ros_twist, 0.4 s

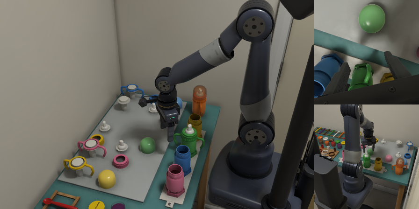R 364 55 101, 0 0 -100, 70 -72 0, 68. Base. Camera -20 899 883, 37 -73 -58, -90 -44 -1

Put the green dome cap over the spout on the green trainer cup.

twist: {linear: {x: 0.087, y: 0.030, z: -0.031}, angular: {x: -0.01, y: -0.02, z: 0.72}}
gripper: {position: 0.068}
cmd_vel: {linear: {x: 0.000, y: 0.000}, angular: {z: 0.000}}
